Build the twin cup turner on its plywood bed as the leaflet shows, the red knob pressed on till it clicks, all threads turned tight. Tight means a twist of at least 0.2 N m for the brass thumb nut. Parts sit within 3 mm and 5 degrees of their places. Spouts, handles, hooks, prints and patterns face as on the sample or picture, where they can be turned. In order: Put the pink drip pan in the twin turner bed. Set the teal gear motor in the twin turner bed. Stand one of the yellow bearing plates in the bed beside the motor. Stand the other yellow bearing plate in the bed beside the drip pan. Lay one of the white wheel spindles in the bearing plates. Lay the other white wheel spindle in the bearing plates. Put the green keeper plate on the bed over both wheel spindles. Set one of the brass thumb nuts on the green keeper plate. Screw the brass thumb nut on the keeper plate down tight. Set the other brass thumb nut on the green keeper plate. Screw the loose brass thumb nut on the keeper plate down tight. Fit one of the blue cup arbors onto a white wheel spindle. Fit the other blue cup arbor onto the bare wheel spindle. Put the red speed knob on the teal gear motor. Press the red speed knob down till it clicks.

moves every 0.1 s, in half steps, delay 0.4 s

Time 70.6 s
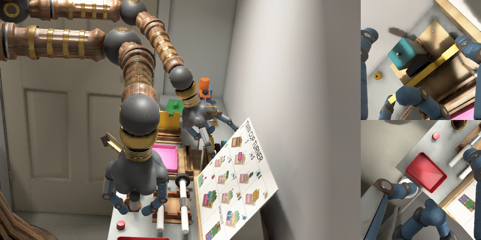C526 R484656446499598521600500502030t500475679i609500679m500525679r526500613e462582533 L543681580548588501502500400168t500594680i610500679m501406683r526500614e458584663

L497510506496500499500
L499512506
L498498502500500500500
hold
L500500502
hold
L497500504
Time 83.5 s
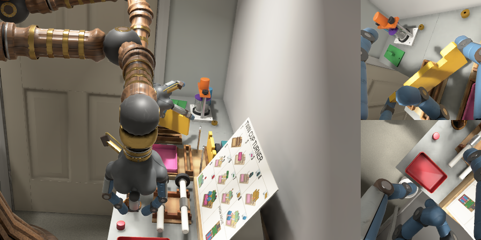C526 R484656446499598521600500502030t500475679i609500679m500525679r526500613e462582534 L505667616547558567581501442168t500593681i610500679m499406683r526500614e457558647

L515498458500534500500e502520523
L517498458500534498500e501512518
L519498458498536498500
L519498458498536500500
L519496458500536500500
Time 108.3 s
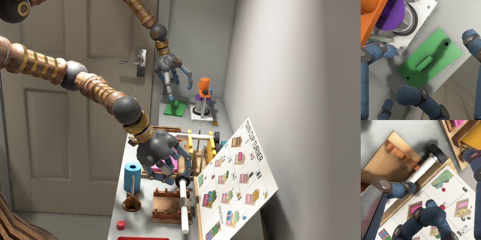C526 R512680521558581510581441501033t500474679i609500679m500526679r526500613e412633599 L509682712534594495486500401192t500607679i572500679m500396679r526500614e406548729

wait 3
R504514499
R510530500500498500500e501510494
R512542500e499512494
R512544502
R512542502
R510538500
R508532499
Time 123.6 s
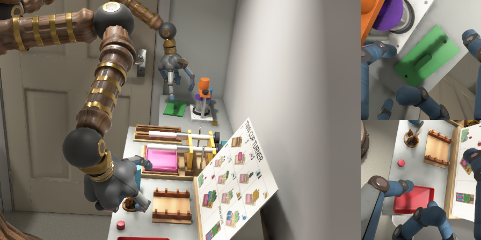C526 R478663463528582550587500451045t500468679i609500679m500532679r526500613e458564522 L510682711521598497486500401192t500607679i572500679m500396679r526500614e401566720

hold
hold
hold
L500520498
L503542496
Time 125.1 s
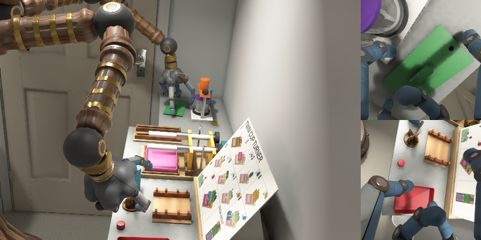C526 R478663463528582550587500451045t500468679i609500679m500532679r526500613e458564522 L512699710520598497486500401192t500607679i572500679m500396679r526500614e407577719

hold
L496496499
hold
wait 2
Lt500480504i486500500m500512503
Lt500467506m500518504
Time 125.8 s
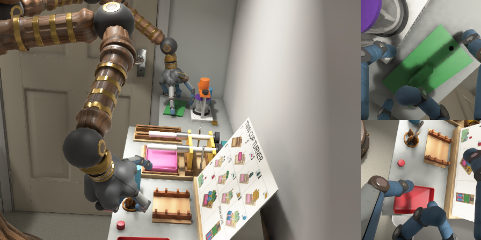C526 R478663463528582550587500451045t500468679i609500679m500532679r526500613e458564522 L512699711520598497486500401192t500607679i572500679m500396679r526500614e407577719

Lt500467505i486500500m500518504
Lt500467500i490500499m500518502
Lt500468497i493500500m500518502
Lt500468495m500518501
Lt500471493m500518500
Lt500484496m500518499
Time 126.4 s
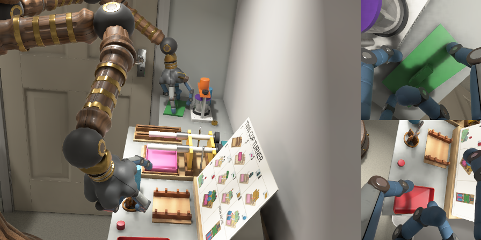C526 R478663463528582550587500451045t500468679i609500679m500532679r526500613e458564522 L512699710520598497486500401141t500574685i558500679m500413683r526500614e407577719

Lt500496499m500518499
Lt500497499m500518498
Lt500495498
Lt500492497
Lt500508499m500510499
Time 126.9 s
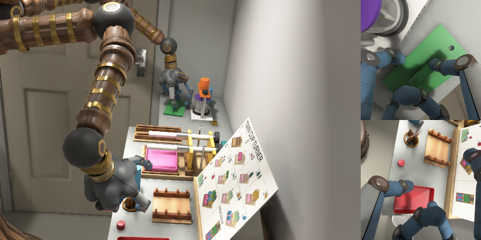C526 R478663463528582550587500451045t500468679i609500679m500532679r526500613e458564522 L512699711520598497486500401084t500536679i553500679m500432685r526500614e407577719

Lt500510497m500516498
Lt500509496
Lt500510496
Lt500513498m500509499
Lt500512500m500509498
Lt500504503m500508498
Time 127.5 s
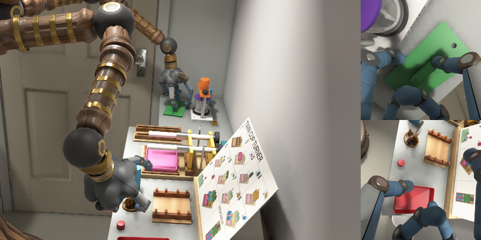C526 R478663463528582550587500451045t500468679i609500679m500532679r526500613e458564522 L512699711520598497486500401086t500545679i552500679m500439684r526500614e407577719

Lt500495504
Lt500491502m500503499
Lt500491501
Lt500487499m500501500
Lt500486499
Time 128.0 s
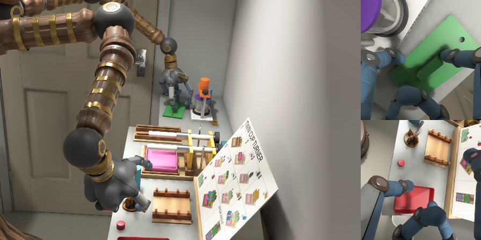C526 R478663462528582550587500451045t500468679i609500679m500532679r526500613e458564522 L512699710520598497486500401090t500562677i552500679m500453682r526500614e407577719

Lt500487498
Lt500497499
L498496498t500506500
L498490498t500510501
L496472497
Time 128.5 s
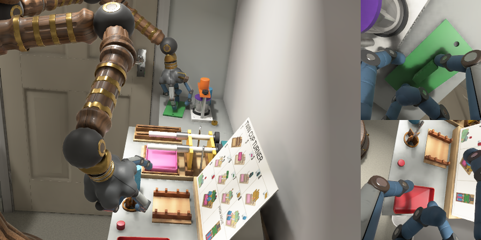C526 R478663463528582550587500451045t500468679i609500679m500532679r526500613e458564522 L512699710520598497486500401070t500546679i552500679m500456681r526500614e407577719

L492454499
L490442498
L492440497500500498500
L492446497
L494458499
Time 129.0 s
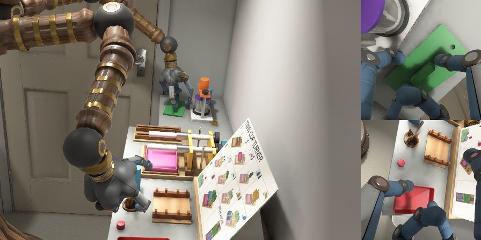C526 R478663463528582550587500451045t500468679i609500679m500532679r526500613e458564522 L512696711520598497486500401074t500550679i552500679m500456681r526500614e405574719

L498476498
L498492498
hold
hold
L500520498
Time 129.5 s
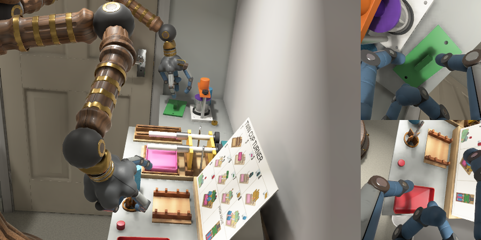C526 R478663462528582550587500451045t500468679i609500679m500532679r526500613e458564522 L510683711521598498486501401074t500550679i552500679m500456681r526500614e402566720

L501544494
L503556492498502500500
L505556495
L502548498
L500536498
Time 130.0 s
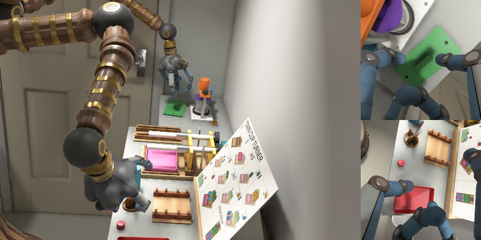C526 R478663463528582550587500451045t500468679i609500679m500532679r526500613e458564522 L511684711521598497486500401074t500550679i552500679m500456681r526500614e402567720

L500518498
hold
hold
hold
Lt500487500m500504497
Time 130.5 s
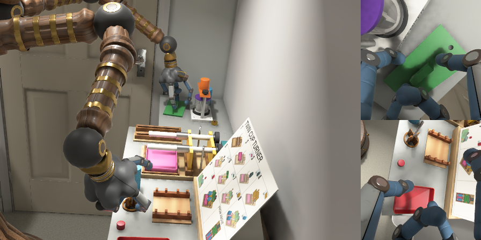C526 R478663463528582550587500451045t500468679i609500679m500532679r526500613e458564522 L512698710521598496485499401074t500550679i552500679m500456681r526500614e406577719

Lt500485500m500507501
hold
hold
Lt500496500
Lt500494499
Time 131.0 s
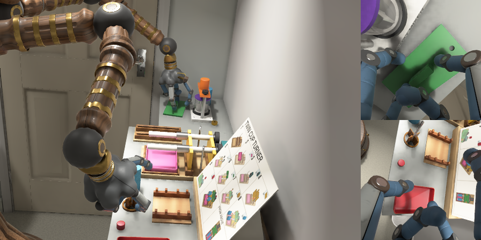C526 R478663463528582550587500451045t500468679i609500679m500532679r526500613e458564522 L512699710521598496485499401065t500543679i552500679m500458680r526500614e406578719

Lt500493498
Lt500493497
Lt500495496
Lt500497496
hold
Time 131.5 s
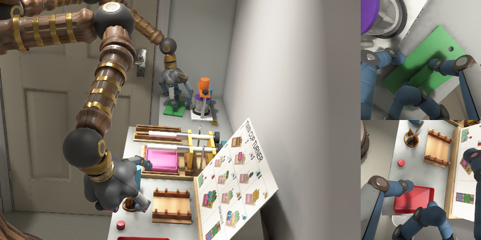C526 R478663462528582550587500451045t500468679i609500679m500532679r526500613e458564522 L512699710521598496485500401052t500534680i552500679m500463682r526500614e406578719

hold
Lt500502503
Lt500503504
Lt500504505
Lt500501501
Lt500499499
Lt500498498
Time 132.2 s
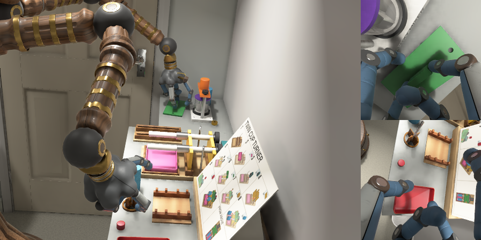C526 R478663463528582550587500451045t500468679i609500679m500532679r526500613e458564522 L512699710521598497485500401052t500533677i552500679m501462682r526500614e406578719

Lt500499498
hold
hold
Lt500499499
Lt500499500
hold
Lt500498500
Lt500497499
Lt500496498
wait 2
Lt500497498
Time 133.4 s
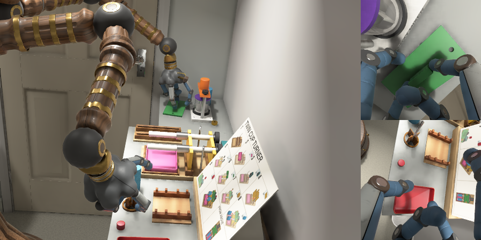C526 R478663462528582550587500451045t500468679i609500679m500532679r526500613e458564522 L512699710521598497485500401051t500534678i552500679m501463682r526500614e406578719

hold
Lt500498499
Lt500503501m500497501
Lt500513499m500492500
Lt500510497m500493499
Lt500514499m500493499
Lt500507501m500492499
Lt500503502m500489500
Lm500493501
Lm500499500
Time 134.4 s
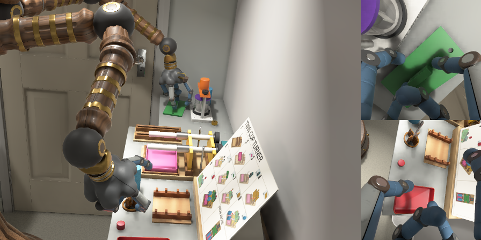C526 R478663463528582550587500451045t500468679i609500679m500532679r526500613e458564522 L512699710521598496485500401065t500543677i552500679m501458682r526500614e406578719

Lm499503500
Lm499505500
Lm499502499
Lm500501498
hold
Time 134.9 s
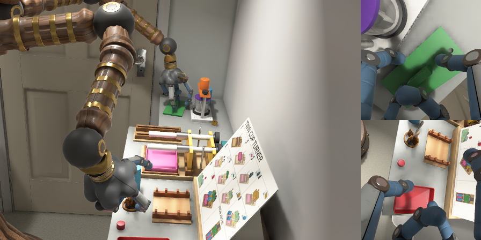C526 R478663463528582550587500451045t500468679i609500679m500532679r526500613e458564522 L512699710521598496485499401080t500549678i552500679m501449681r526500614e406578719

Lt500501501m500499499
L496484497m500498500
L494464499502500500500
L492446499m500499500e501464496
L492440499
L492440499
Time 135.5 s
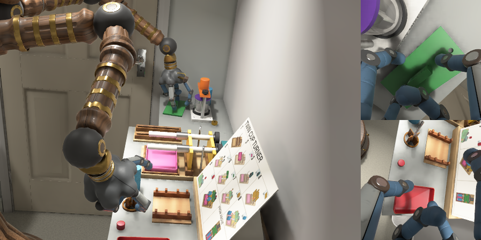C526 R478663463528582550587500451045t500468679i609500679m500532679r526500613e458564522 L512698710521598496485499401079t500550679i552500679m500451679r526500614e406577719

L494448501502498500500
L494466499
L496484497
hold
hold
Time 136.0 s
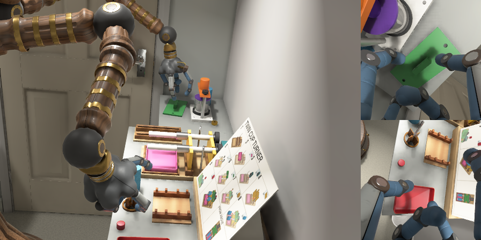C526 R478663462528582550587500451045t500468679i609500679m500532679r526500613e458564522 L510684710521598498486501401080t500550679i552500679m500450679r526500614e403566719

L502520500498504500500
L504544501498506500500
L506558501
L506556499500502500500
L502548498500502500500
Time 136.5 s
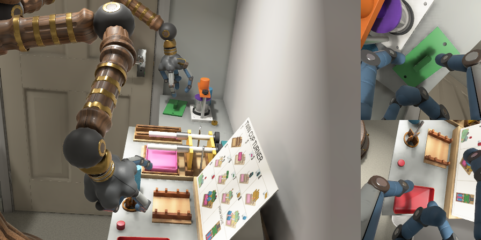C526 R478663463528582550587500451045t500468679i609500679m500532679r526500613e458564522 L510683710521598498486501401080t500550679i552500679m500450679r526500614e402565719

L500536498
L500518498
L498504498
hold
hold
